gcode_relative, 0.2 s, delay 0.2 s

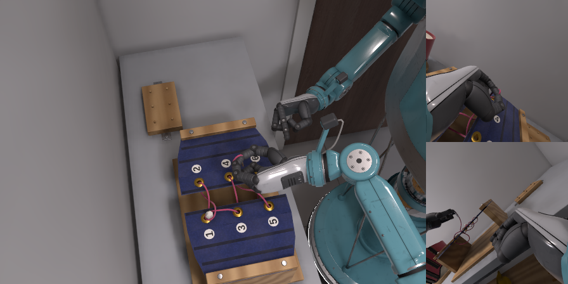R 351 -157 813, 45 89 0, 89 -45 1, 0, tips 21 44 80, 18 47 124, 6 44 74. L 508 -53 961, 52 -78 -34, -83 -55 0, 0, tips 18 -38 107, 19 -49 107, 7 -45 63. Base. Camera 636 326 1674, -11 -51 -85, -97 25 -3

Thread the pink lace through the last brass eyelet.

T2 G91 G1 X-6.1 Y-0.6 Z-4.6 A0.0 B0.0 C7.1 S0.0
